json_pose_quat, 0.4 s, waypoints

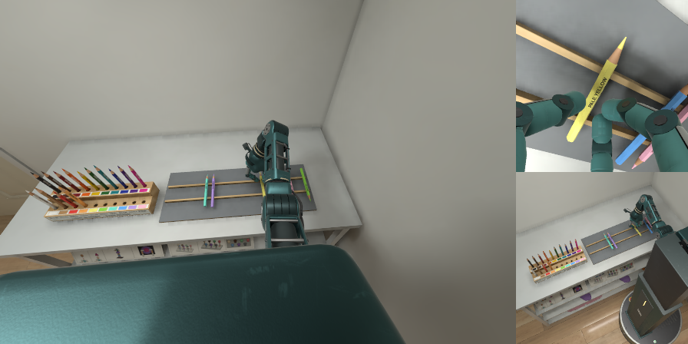R 99 548 67, 15 0 -99, 99 -1 15, 12, tips 0 -26 153, 8 4 153, -7 4 153. Base. Head 85 52. Camera 37 75 717, 5 61 -79, 100 -9 0
{"arm": {"position": [0.099, 0.548, 0.067], "rotation": [0.052, 0.707, 0.703, 0.051], "gripper": 0.012, "thumb": [0.000, -0.026, 0.153], "index": [0.008, 0.004, 0.153], "middle": [-0.007, 0.004, 0.153]}, "base": [0.000, 0.000, 0.000], "head": [1.483, 0.906]}

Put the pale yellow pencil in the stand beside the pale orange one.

{"arm": {"position": [0.106, 0.552, 0.032], "rotation": [0.049, 0.689, 0.722, 0.050], "gripper": 0.011, "thumb": [0.000, -0.026, 0.152], "index": [0.007, 0.004, 0.153], "middle": [-0.006, 0.004, 0.153]}, "head": [1.481, 0.907]}
